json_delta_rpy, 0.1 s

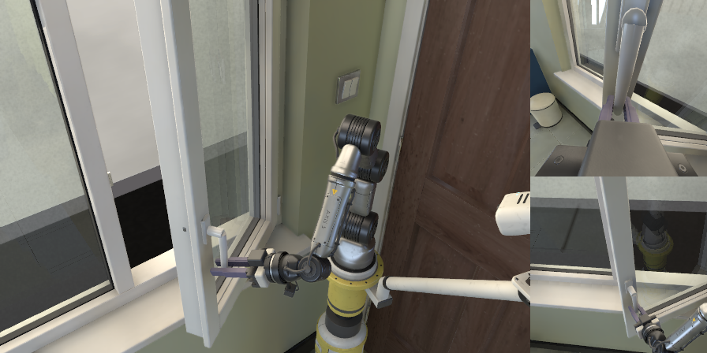R 390 49 1054, 70 -62 -35, -64 -76 6, 17. Camera 561 825 1908, -28 -75 -60, -94 35 0

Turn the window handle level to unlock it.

{"arm": {"position": {"x": -5.7, "y": -6.5, "z": 2.1}, "rotation": {"roll": -3.2, "pitch": 2.6, "yaw": -0.2}, "grip": 0.00}}
